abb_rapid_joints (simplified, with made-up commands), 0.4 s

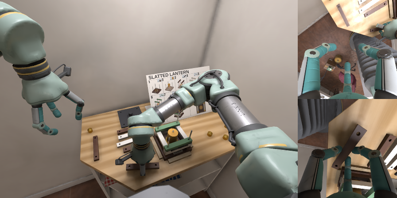R joints 90 29 -110 127 -128 88 -89, 364 -104 50, 0 0 -100, 95 -31 0, 26, tips 0 -23 147, 17 11 145, -16 11 145. L joints 114 29 -91 103 -107 118 -55, 451 110 316, 0 0 -100, 0 -100 0, 63, tips 0 40 147, 35 -20 147, -34 -20 147. Torso joints 375. Base. Camera 107 -31 603, 74 -29 -61, -36 -93 0
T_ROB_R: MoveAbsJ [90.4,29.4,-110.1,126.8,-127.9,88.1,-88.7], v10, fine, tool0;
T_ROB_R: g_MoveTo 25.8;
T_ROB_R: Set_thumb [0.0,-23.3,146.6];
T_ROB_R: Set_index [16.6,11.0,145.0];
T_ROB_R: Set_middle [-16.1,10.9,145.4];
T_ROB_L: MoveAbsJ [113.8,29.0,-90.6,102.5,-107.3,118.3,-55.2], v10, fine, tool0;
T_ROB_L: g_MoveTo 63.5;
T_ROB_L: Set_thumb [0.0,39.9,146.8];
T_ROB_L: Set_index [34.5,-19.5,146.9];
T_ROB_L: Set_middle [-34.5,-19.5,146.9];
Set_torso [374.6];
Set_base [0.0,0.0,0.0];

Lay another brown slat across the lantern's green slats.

T_ROB_R: MoveAbsJ [92.5,35.3,-102.1,124.8,-123.5,95.9,-65.1], v150, fine, tool0;
T_ROB_R: g_MoveTo 10.8;
T_ROB_R: Set_thumb [0.0,-18.6,144.2];
T_ROB_R: Set_index [14.3,8.0,143.7];
T_ROB_R: Set_middle [-13.0,7.1,144.3];
T_ROB_L: g_MoveTo 63.7;
T_ROB_L: Set_thumb [0.0,40.7,146.9];
T_ROB_L: Set_index [34.9,-19.6,147.0];
T_ROB_L: Set_middle [-34.9,-19.6,147.0];
Set_base [0.0,-0.1,0.0];
